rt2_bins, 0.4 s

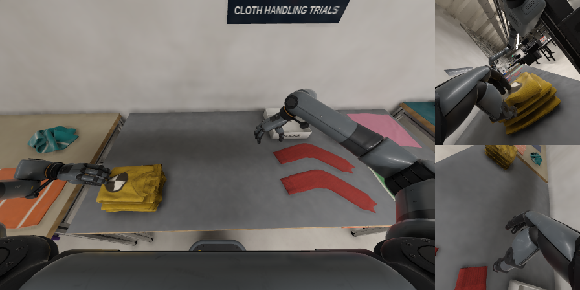R 566 -246 936, -3 -21 -98, 14 97 -21, 80, tips 17 -2 124, 28 95 125, 6 95 124, -17 95 121. L 372 471 898, 3 -62 -78, 0 78 -62, 41, tips 17 -18 123, 26 -75 124, 6 -76 125, -15 -75 121. Base. Head 0 52. Camera 125 0 1457, 62 0 -79, 0 -100 0

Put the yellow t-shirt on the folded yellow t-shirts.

0 128 128 128 128 128 128 42 128 128 128 128 128 128 128 128 128 128 128 128 128 139 131 136 129 128 146 128 128 128 128 128 128 128 128 128 128 128 128 128 128 128 128 128
